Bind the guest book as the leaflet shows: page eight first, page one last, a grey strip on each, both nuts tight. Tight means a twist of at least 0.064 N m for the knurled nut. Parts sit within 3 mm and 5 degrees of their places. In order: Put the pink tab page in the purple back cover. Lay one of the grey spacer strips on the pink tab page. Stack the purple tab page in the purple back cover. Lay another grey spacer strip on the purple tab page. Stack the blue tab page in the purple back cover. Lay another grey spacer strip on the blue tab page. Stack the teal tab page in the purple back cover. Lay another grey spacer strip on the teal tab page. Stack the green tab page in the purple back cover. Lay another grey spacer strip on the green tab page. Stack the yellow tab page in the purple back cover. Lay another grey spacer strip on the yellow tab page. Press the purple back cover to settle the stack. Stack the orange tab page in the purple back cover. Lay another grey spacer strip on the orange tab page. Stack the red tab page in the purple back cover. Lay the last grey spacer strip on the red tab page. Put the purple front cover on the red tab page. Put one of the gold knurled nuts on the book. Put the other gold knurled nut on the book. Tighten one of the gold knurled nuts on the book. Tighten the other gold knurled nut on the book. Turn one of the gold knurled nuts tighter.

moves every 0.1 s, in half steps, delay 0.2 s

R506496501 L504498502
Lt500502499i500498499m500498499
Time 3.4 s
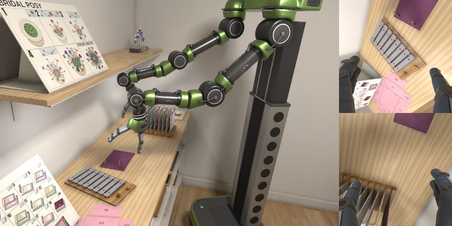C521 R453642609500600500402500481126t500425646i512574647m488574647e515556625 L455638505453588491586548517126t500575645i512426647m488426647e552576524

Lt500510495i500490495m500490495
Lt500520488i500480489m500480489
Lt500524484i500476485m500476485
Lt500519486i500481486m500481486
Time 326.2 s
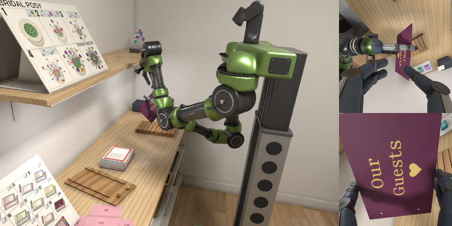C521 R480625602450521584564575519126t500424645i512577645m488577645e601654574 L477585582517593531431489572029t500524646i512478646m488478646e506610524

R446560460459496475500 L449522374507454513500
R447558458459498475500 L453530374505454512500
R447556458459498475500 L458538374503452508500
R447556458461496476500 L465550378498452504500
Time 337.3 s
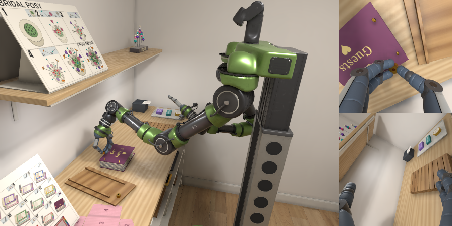C521 R518624609452507587551583521126t500417641i512582642m488582642e636638584 L421667537500600500423500437004t500511644i512489646m488489646e505628500

R559462520526510515500
R537476512516506508500
hold
hold
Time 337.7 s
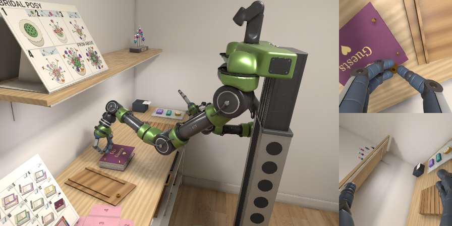C521 R530616615458486590543584533126t500417641i512582642m488582642e646631572 L421667537500600500423500437004t500511644i512489646m488489646e504628500

hold
L503498499
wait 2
R502498496
R503498495 L502498496
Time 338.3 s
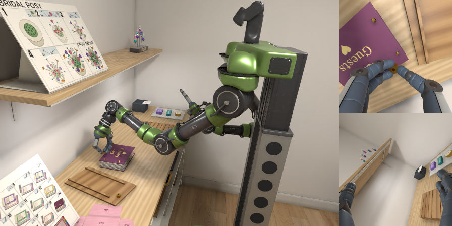C521 R531616615459484590543583535126t500417641i512582642m488582642e647630568 L421667537500600500423500437004t500511644i512489646m488489646e505628500

hold
R502500496
hold
hold
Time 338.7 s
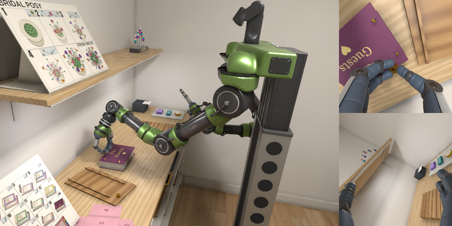C521 R531616615459484590543583535126t500417641i512582642m488582642e647630569 L421667537500600500423500437004t500511644i512489646m488489646e505629500

L508504484
L512510472
L514516467t500481491i500519490
L512518472
L508516484
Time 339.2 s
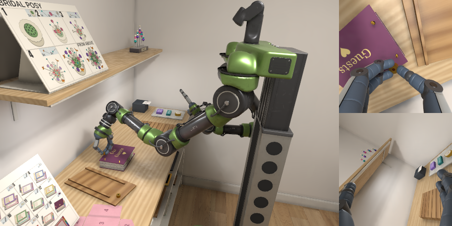C521 R531616615459484590543583535126t500417641i512582642m488582642e647630569 L422668535500600500423500437004t500511644i512489646m488489646e506630499

L504514493
L504512497
L501512498500502500500
L501508498500516500500
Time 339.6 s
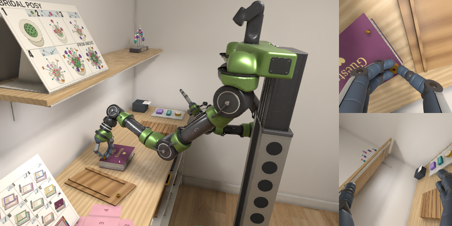C521 R531616615459484590543583535126t500417641i512582642m488582642e647630569 L423671532500600500423500437004t500511644i512490645m488489646e508633497

L501508498500530500500
L501508498500542500500
L501508498500546500500
L503506499498548499500
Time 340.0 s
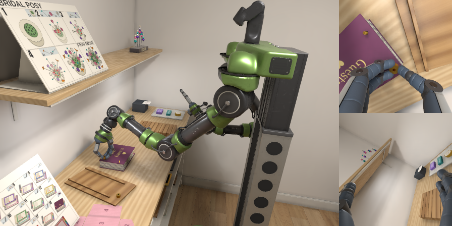C521 R531616615459484590543583535126t500417641i512582642m488582642e647630569 L423671532500600500418500442004t500512644i512490645m488490645e508634496

R501498498 L503506499498548499500t500479490
L503506499500548500500
L501506498500548500500
L501506498500548500500
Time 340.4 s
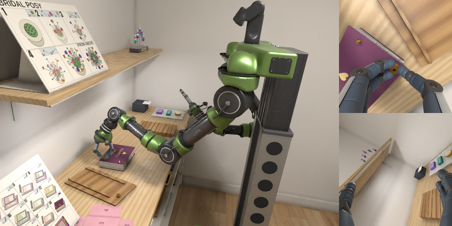C521 R531616615459484590543583535126t500417641i512582642m488582642e647630569 L423671532500600500406500466004t500512644i512491645m488490645e510636493

L501506498500546500500
L503506499500534500500
hold
hold
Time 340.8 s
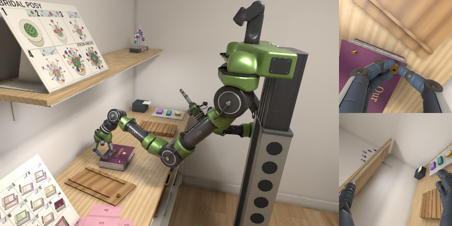C521 R531616615459484590543583535126t500417641i512582642m488582642e647630569 L423671532500600500400500493004t500512644i512491645m488490645e512638491

hold
hold
L504502497
L504498497
L504494497
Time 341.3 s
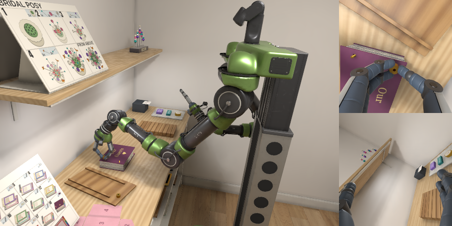C521 R531616615459484590543583535126t500417641i512582642m488582642e647630569 L423671532499600500400499501004t500512644i512491645m488490645e512639490

L504490497
L504490500
hold
L504494502
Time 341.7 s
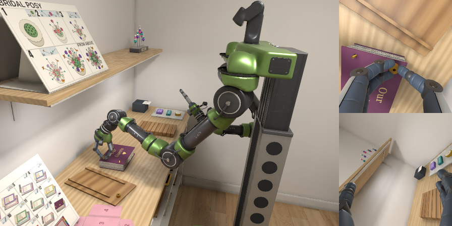C521 R531616615459484590543583535126t500417641i512582642m488582642e647630569 L423671532500600500400500501004t500512645i512490645m488490645e512639490

hold
hold
hold
L503500499
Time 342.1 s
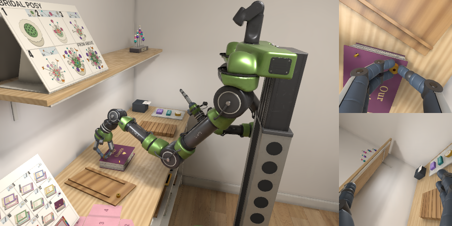C521 R531616615459484590543583535126t500417641i512582642m488582642e647630569 L423670532500600500400500501004t500512645i512490645m488490645e512639490

L504502500
L504504500
L503504499t500478489i500517492
L501504498
hold
